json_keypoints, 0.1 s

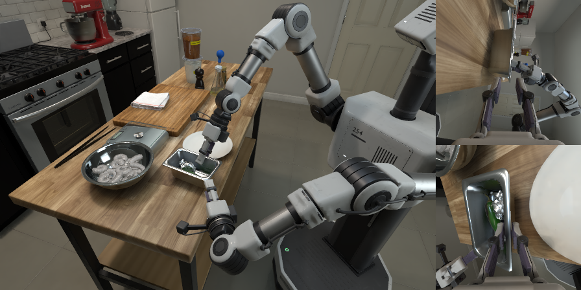R 605 -278 52, 49 10 -87, -71 -52 -47, 14. L 648 -125 66, -23 -97 -10, -2 -10 99, 30. Camera 860 332 596, -37 -72 -59, -89 45 2
{"right": {"points": [545.9, -290.5, 155.8, 617.0, -269.2, 59.9, 592.6, -287.0, 44.0]}, "left": {"points": [676.2, -8.7, 78.7, 647.5, -127.2, 91.2, 648.6, -122.2, 41.5]}}

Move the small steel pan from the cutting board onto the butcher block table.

{"right": {"points": [545.9, -291.3, 155.3, 625.1, -263.9, 64.9, 584.5, -293.4, 38.3]}, "left": {"points": [670.9, -26.8, 77.7, 642.3, -145.3, 90.0, 643.4, -140.2, 40.4]}}
